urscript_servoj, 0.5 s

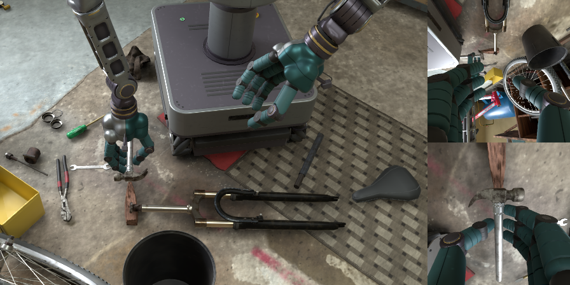R joints 56 108 -6 66 15 -14 27, 318 -420 67, 7 -1 -100, -10 -99 0, 16, tips 0 -24 231, 37 21 235, 0 21 234, -37 21 234. L joints 21 78 15 106 128 1 25, 536 -76 502, 2 -58 -81, 99 -11 11, 70, tips 0 50 232, 37 -48 235, 0 -48 235, -37 -47 234. Torso joints 17. Camera 1372 -420 1402, -62 18 -76, 20 98 7
servoj([0.9741, 1.8866, -0.0981, 1.1534, 0.2540, -0.2385, 0.4771]) # right
rq_move(235) # right
set_thumb([0.000, -0.024, 0.231]) # right
set_index([0.037, 0.021, 0.235]) # right
set_middle([0.000, 0.021, 0.234]) # right
set_ring([-0.037, 0.021, 0.234]) # right
servoj([0.3688, 1.3662, 0.2563, 1.8514, 2.2415, 0.0191, 0.4426]) # left
rq_move(167) # left
set_thumb([0.000, 0.050, 0.232]) # left
set_index([0.037, -0.048, 0.235]) # left
set_middle([0.000, -0.048, 0.235]) # left
set_ring([-0.037, -0.047, 0.234]) # left
set_torso([0.017])

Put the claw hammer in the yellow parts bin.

servoj([0.9915, 1.8722, -0.0831, 1.1751, 0.2326, -0.2484, 0.4727]) # right
rq_move(253) # right
set_thumb([0.000, -0.008, 0.224]) # right
set_index([0.037, 0.011, 0.230]) # right
set_middle([0.000, 0.012, 0.231]) # right
set_ring([-0.037, 0.011, 0.231]) # right
servoj([0.3675, 1.3659, 0.2549, 1.8519, 2.2421, 0.0206, 0.4431]) # left
rq_move(166) # left
